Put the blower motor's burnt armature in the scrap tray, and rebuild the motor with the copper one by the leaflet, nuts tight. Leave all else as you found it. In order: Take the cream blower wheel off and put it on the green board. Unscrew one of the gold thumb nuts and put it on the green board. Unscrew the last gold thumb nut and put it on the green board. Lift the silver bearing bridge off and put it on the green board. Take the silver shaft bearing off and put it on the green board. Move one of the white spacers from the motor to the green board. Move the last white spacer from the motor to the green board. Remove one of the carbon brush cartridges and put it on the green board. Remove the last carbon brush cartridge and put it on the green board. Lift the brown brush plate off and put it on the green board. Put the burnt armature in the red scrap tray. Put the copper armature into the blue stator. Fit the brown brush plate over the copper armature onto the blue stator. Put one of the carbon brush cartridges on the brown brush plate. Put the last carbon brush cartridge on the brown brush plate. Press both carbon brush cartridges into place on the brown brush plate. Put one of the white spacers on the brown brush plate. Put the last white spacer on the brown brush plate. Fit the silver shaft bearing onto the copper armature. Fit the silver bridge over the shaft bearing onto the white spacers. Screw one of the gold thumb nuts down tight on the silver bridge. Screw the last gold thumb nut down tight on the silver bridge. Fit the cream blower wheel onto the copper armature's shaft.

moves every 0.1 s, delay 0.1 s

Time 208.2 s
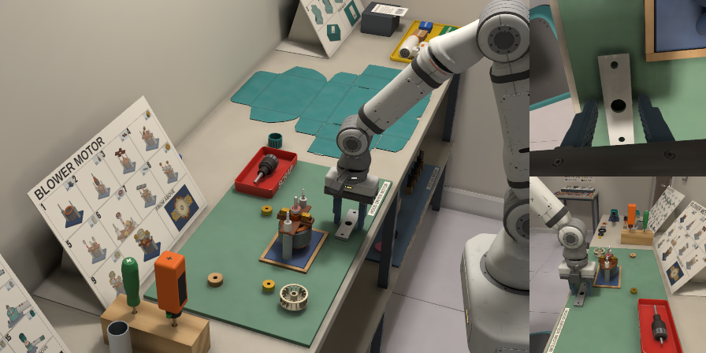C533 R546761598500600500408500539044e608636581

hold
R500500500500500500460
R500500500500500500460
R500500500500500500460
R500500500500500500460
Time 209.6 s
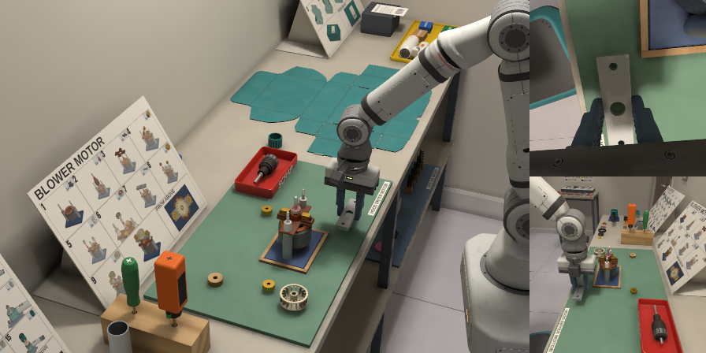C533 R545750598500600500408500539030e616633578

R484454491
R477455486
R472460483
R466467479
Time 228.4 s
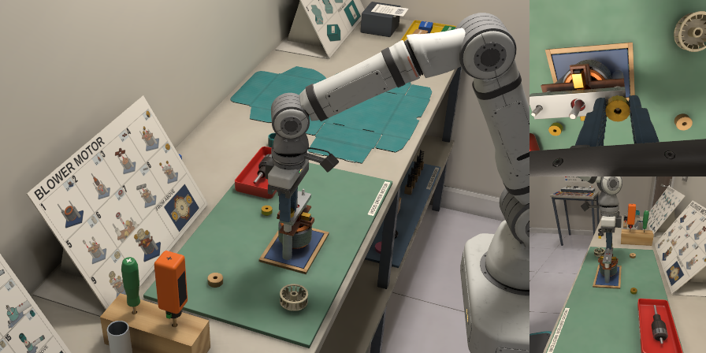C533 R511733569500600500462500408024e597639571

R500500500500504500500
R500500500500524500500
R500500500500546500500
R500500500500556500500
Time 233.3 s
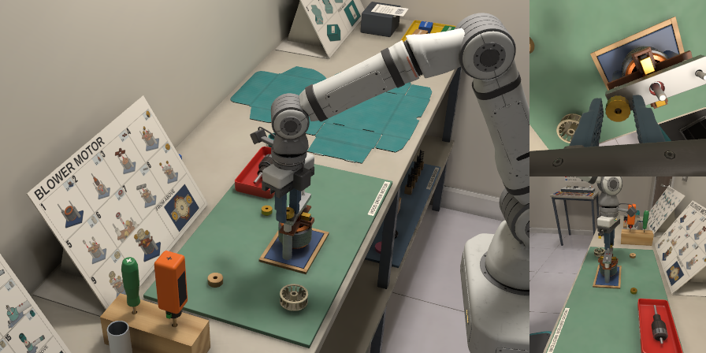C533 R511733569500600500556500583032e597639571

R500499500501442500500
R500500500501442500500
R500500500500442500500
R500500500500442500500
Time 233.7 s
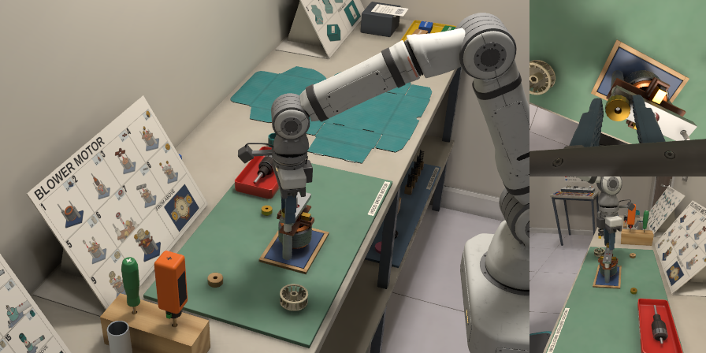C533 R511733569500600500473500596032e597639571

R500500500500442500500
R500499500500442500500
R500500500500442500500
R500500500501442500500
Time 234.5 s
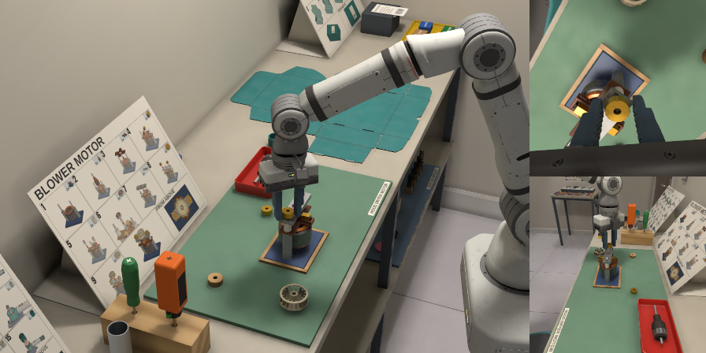C533 R510733569500600500410500457032e597639571

R500499500500446500468
R500499500500466500500
R501500500500488500500
hold
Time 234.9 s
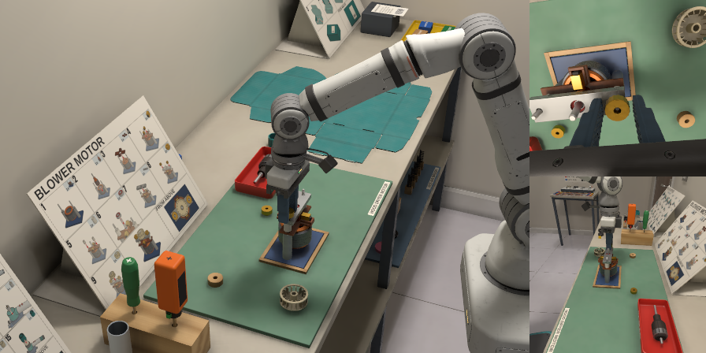C533 R510733569500600500460500408031e597639571

R500500500
hold
R500500500500504500500
R500500500500524500500
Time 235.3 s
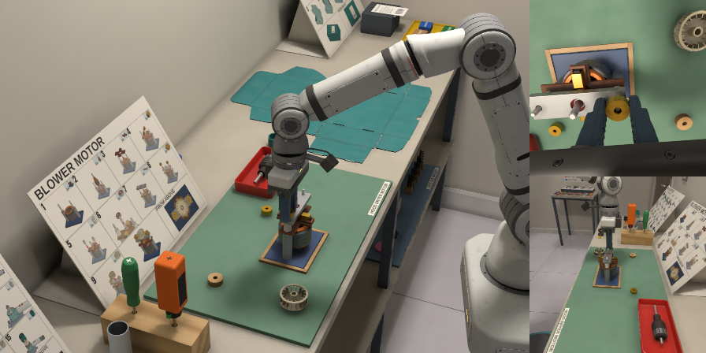C533 R511733569500600500461500408024e597639571

R500500500500546500500
R500500500500556500500
R500500500500558500500
R500500500500558500500
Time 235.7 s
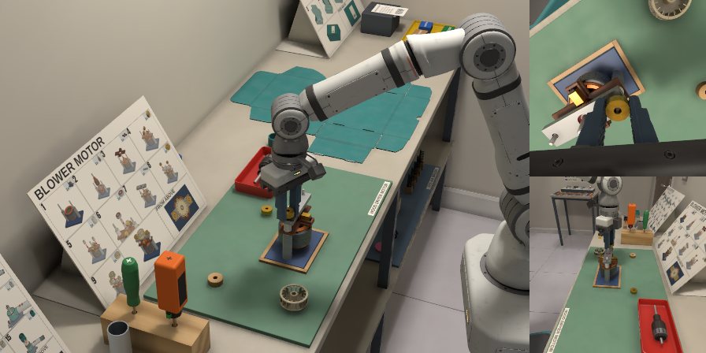C533 R511733569500600500418500443024e597639571

R500500500500558500500
R500500500500558500500
R500500500500558500500
R500500500500558500500
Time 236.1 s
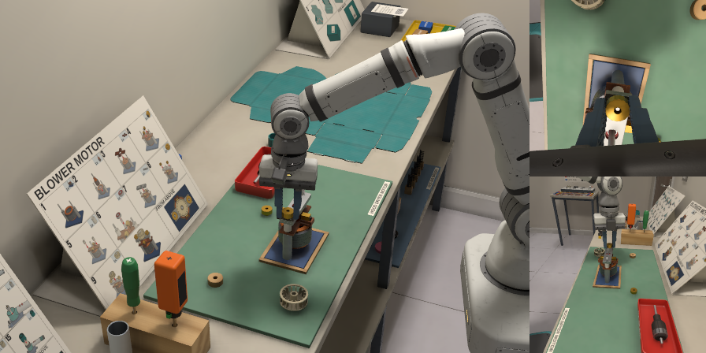C533 R511733569500600500403500525024e597639571

R500500500500558501500
R500500500500558501500
R500500500500558500500
R500500500500558500500
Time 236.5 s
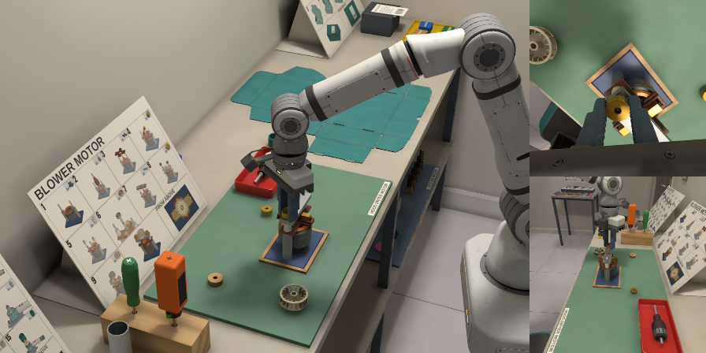C533 R511733569500600500457500590024e597639571

R500500500500558500500
R500500500500558500500
R500500500500558500500
R500500500500558500500
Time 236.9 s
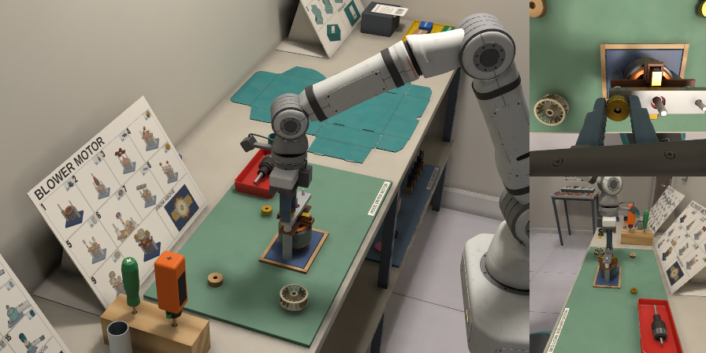C533 R511733569500600500551500586024e597639571

R500500500500558500500
R500500500500558500500
R500500500500559500500
R500500500500559500500
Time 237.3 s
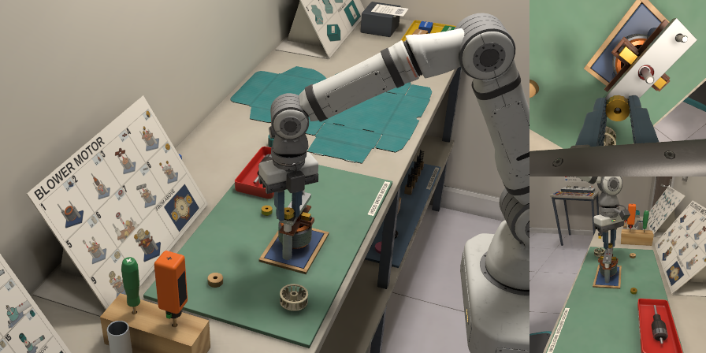C533 R511733569500600500596500527024e597639571

R500500500500558500500
R500500500500558500500
R500500500500558500500
R500500500500558500500
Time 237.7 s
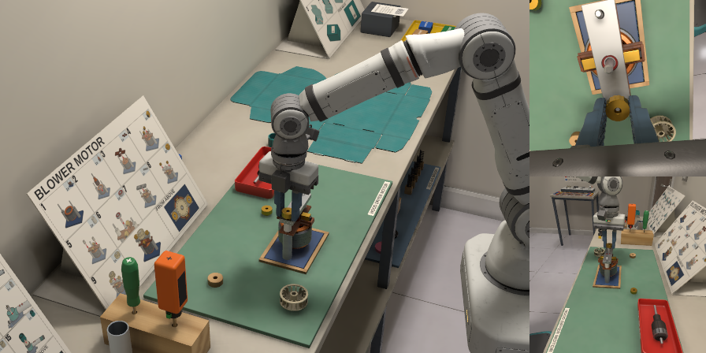C533 R511733569500600500583500444024e597639571

R500500500500554500500
R500500500500534500500
hold
R500500500500502500500
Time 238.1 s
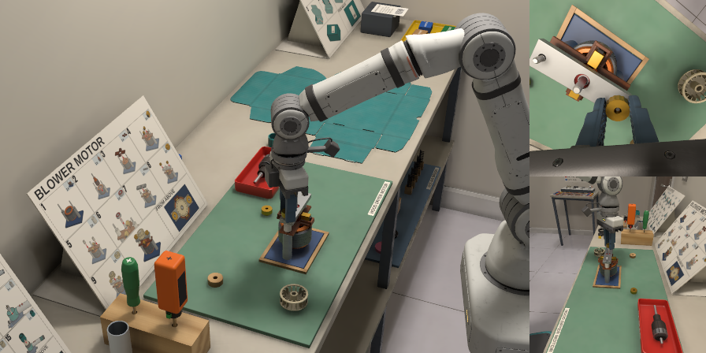C533 R511733569500600500524500403024e597639571

hold
hold
R500500500500500500510
R500500500500500500508
hold
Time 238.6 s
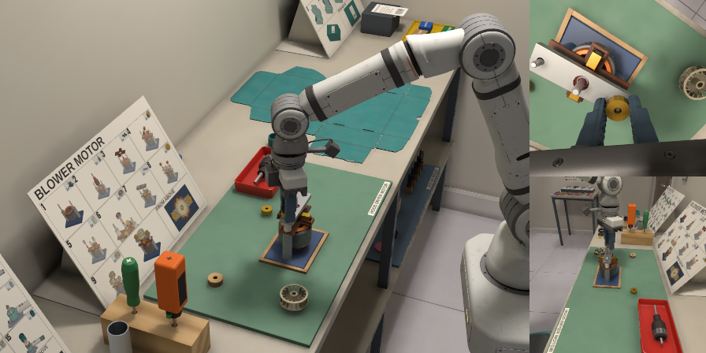C533 R511733569500600500523500403024e597639571

hold
R500500500500496500500
R500500500500475500500
R500500500500453500500
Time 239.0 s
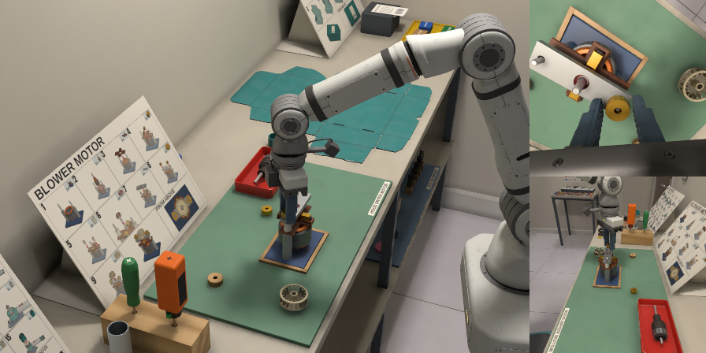C533 R510733569500600500530500405032e597639571

R500500500500444500500
R501500500500442500500
R501499500500441500500
R500499500500441500500
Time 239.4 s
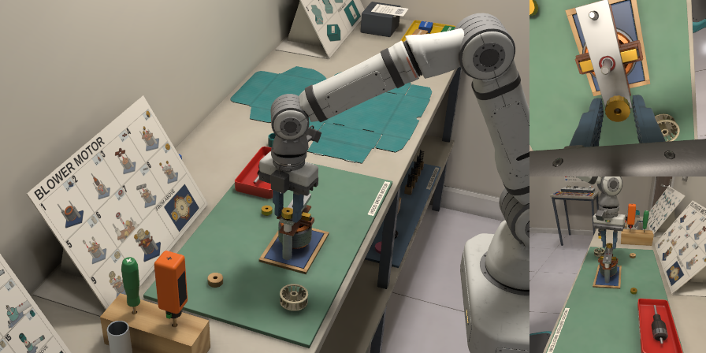C533 R511733569500600500595500468032e597639571

R500500500500441500500
R500500500500441500500
R500500500500442500500
R500499500500442500500
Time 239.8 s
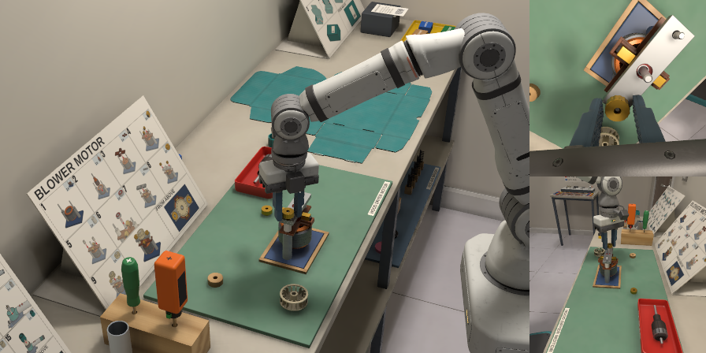C533 R511733569500600500590500544032e597639571

R500500500500441500500
R500500500500441500500
R500500500500441500500
R500500500500441500500
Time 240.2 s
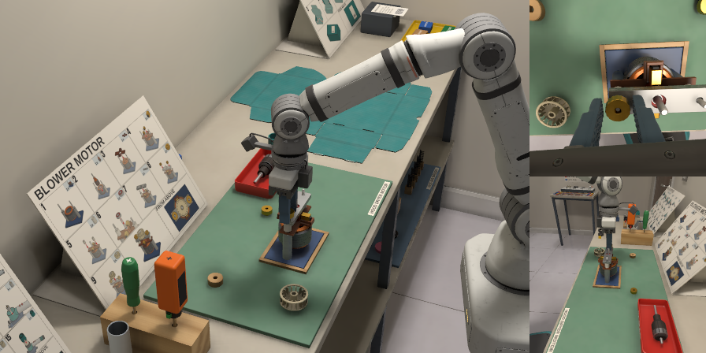C533 R511733569500600500513500599032e597639571

R500499500501442500500
R500500500501442500500
R500500500500441500500
R500500500500441500500
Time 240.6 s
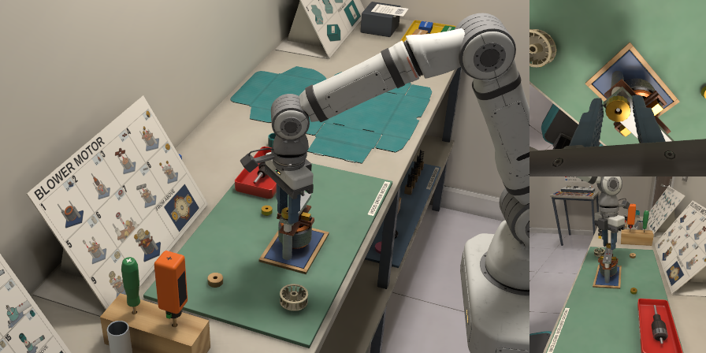C533 R510733569500600500432500573032e597639571

R500499500500442500500
R501500500500445500468
R500500500500465500500
R500500500
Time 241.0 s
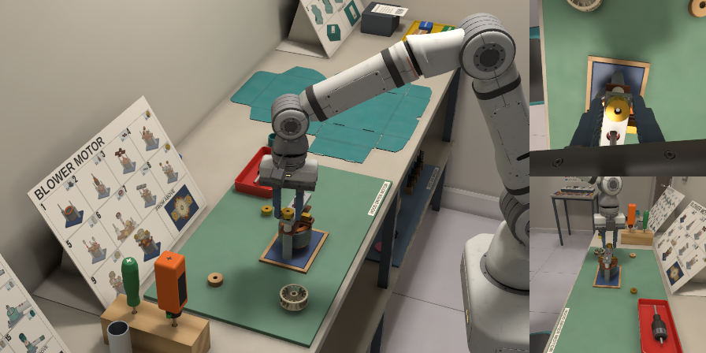C533 R511733569500600500401500512030e597639571

hold
hold
hold
R500500500500504500500
R500500500500524500500
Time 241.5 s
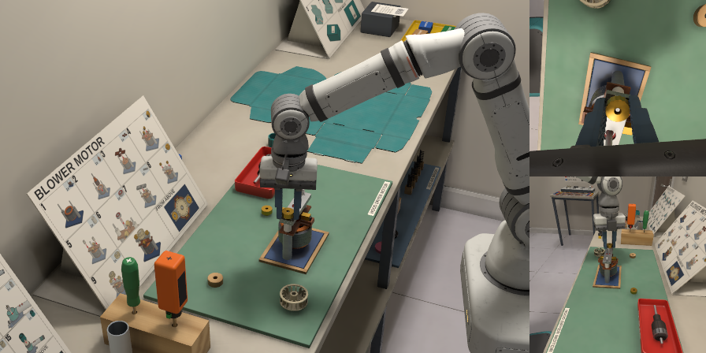C533 R511733569500600500400500508024e597639571

R500500500500546500500
R500500500500557500500
R500500500500559500500
R500500500500559500500
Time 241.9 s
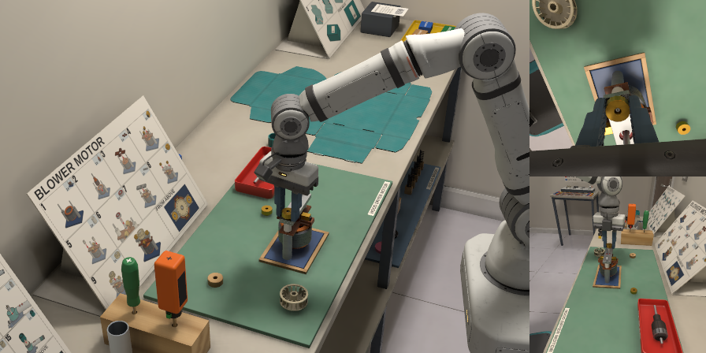C533 R510733569500600500420500561024e597639571

R500500500500558500500
R500500500500558500500
R500500500500559500500
R500500500500559500500
